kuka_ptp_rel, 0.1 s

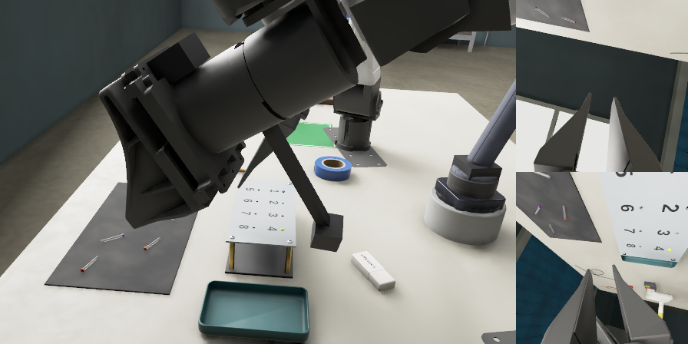R joints 55 6 112 22 96 -28, 334 22 102, 46 48 -75, -89 27 -38, 24. L joints 12 -15 125 15 79 -2, 419 190 156, 74 -36 -57, 38 92 -8, 24. Camera 389 525 350, -15 -89 -43, -99 15 5

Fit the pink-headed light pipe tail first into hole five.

R: PTP_REL {A1 -1.28, A2 5.23, A3 -4.68, A4 6.58, A5 3.55, A6 -7.50}
